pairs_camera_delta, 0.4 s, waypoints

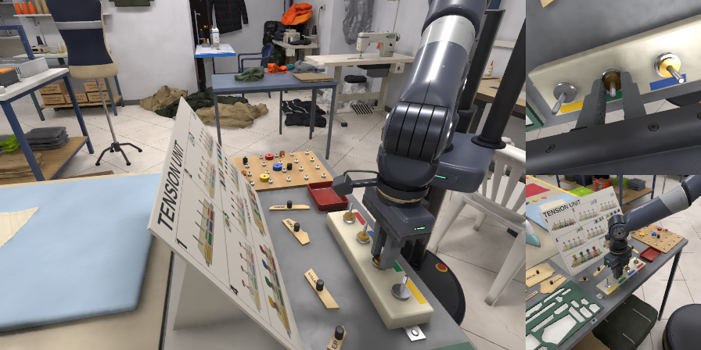R 204 137 493, 2 87 50, -17 -49 85, 20. Base. Camera 419, -2 -87 -50

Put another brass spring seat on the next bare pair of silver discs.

position x=+0 y=+0 z=+0 rotation rx=+0.1 ry=-0.2 rz=-0.7 grip=+15 | base forward=+0 left=+0 turn_left=+0.0
